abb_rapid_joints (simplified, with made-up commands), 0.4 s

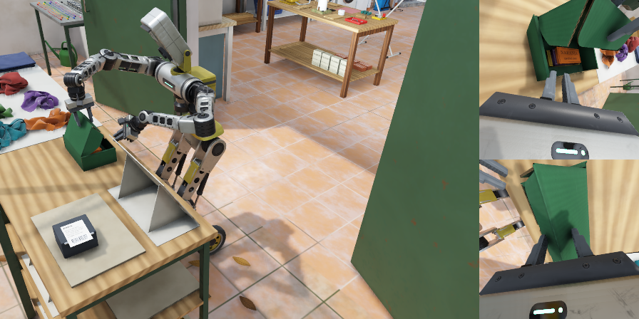R joints 110 2 -111 48 -58 94 -47, 535 -33 190, -10 0 -99, 99 -2 -10, 48. L joints 97 60 -104 128 -116 35 66, 444 88 135, 49 -60 -63, -40 -80 44, 13. Torso joints 359. Base. Camera 1055 1688 1114, -54 -64 -55, -78 62 6
T_ROB_R: MoveAbsJ [110.3,2.2,-110.5,48.4,-57.9,93.8,-46.6], v10, fine, tool0;
T_ROB_R: g_MoveTo 47.5;
T_ROB_L: MoveAbsJ [97.1,59.5,-103.8,127.9,-116.0,34.8,66.5], v10, fine, tool0;
T_ROB_L: g_MoveTo 13.2;
Set_torso [358.8];
Set_base [0.0,0.0,0.0];

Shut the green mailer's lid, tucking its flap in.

T_ROB_R: MoveAbsJ [113.0,7.6,-111.7,63.2,-61.7,84.8,-39.2], v150, fine, tool0;
T_ROB_R: g_MoveTo 47.2;
T_ROB_L: MoveAbsJ [89.0,54.1,-107.5,122.7,-113.1,22.9,58.7], v200, fine, tool0;
T_ROB_L: g_MoveTo 0.0;
Set_torso [359.7];
Set_base [-0.1,0.0,0.0];
